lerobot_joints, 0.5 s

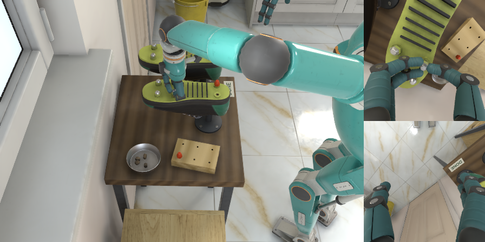R joints 115 44 -65 104 103 -99 -2, 420 -16 260, 0 0 -100, 0 100 0, 126, tips 0 -75 146, 12 74 147, -12 74 147. L joints -33 130 37 92 -59 65 168, 476 424 171, 3 -3 -100, -89 46 -4, 5, tips 0 13 129, 12 -10 131, -12 -9 131. Torso joints 426. Base. Camera -38 994 971, 41 -48 -77, -76 -65 1
{"right_j1.pos": 115.2, "right_j2.pos": 43.7, "right_j3.pos": -64.5, "right_j4.pos": 104.0, "right_j5.pos": 103.2, "right_j6.pos": -99.4, "right_j7.pos": -2.3, "right_grip.pos": 100, "right_thumb_x.pos": 0.0, "right_thumb_y.pos": -74.9, "right_thumb_z.pos": 145.6, "right_index_x.pos": 11.5, "right_index_y.pos": 73.6, "right_index_z.pos": 146.7, "right_middle_x.pos": -11.5, "right_middle_y.pos": 73.6, "right_middle_z.pos": 146.7, "left_j1.pos": -32.6, "left_j2.pos": 130.4, "left_j3.pos": 37.5, "left_j4.pos": 91.5, "left_j5.pos": -58.5, "left_j6.pos": 65.0, "left_j7.pos": 168.4, "left_grip.pos": 4, "left_thumb_x.pos": 0.0, "left_thumb_y.pos": 12.7, "left_thumb_z.pos": 129.3, "left_index_x.pos": 11.5, "left_index_y.pos": -9.6, "left_index_z.pos": 130.6, "left_middle_x.pos": -11.5, "left_middle_y.pos": -8.7, "left_middle_z.pos": 131.0, "t1.pos": 425.5, "forward.pos": 0.0, "left.pos": 0.0, "turn_left.pos": 0.0}

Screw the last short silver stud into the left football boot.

{"right_j1.pos": 115.2, "right_j2.pos": 43.7, "right_j3.pos": -64.5, "right_j4.pos": 104.1, "right_j5.pos": 103.2, "right_j6.pos": -99.4, "right_j7.pos": -2.2, "right_grip.pos": 100, "right_thumb_x.pos": 0.0, "right_thumb_y.pos": -74.9, "right_thumb_z.pos": 145.6, "right_index_x.pos": 11.5, "right_index_y.pos": 73.6, "right_index_z.pos": 146.8, "right_middle_x.pos": -11.5, "right_middle_y.pos": 73.6, "right_middle_z.pos": 146.8, "left_j1.pos": -34.7, "left_j2.pos": 130.5, "left_j3.pos": 38.7, "left_j4.pos": 90.7, "left_j5.pos": -58.1, "left_j6.pos": 65.1, "left_j7.pos": 149.7, "left_grip.pos": 0, "left_thumb_x.pos": 0.0, "left_thumb_y.pos": 7.1, "left_thumb_z.pos": 126.2, "left_index_x.pos": 11.5, "left_index_y.pos": -3.7, "left_index_z.pos": 126.8, "left_middle_x.pos": -11.5, "left_middle_y.pos": -2.7, "left_middle_z.pos": 127.1, "t1.pos": 425.6, "forward.pos": 0.0, "left.pos": -0.1, "turn_left.pos": 0.0}
